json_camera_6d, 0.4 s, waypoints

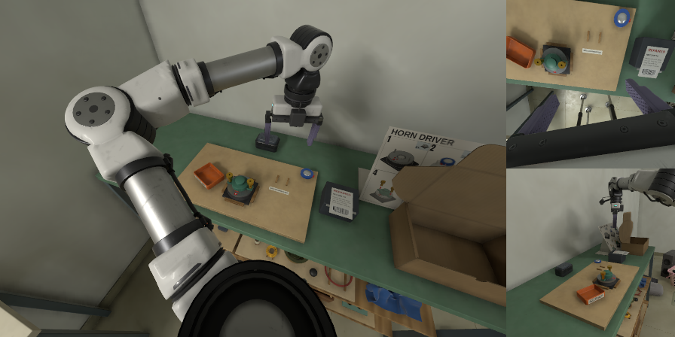R 100 -81 517, -3 65 76, 100 3 1, 110. Base. Camera 1432, 0 -67 -74
{"arm": {"position": [0.100, -0.081, 0.517], "rotation": [0.020, -0.760, 0.650, 0.999, 0.031, 0.006], "gripper": 0.110}, "base": [0.000, 0.000, 0.000]}

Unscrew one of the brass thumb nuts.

{"arm": {"position": [0.100, -0.081, 0.517], "rotation": [0.020, -0.760, 0.650, 0.999, 0.031, 0.006], "gripper": 0.110}, "base": [-0.053, 0.010, 0.060]}
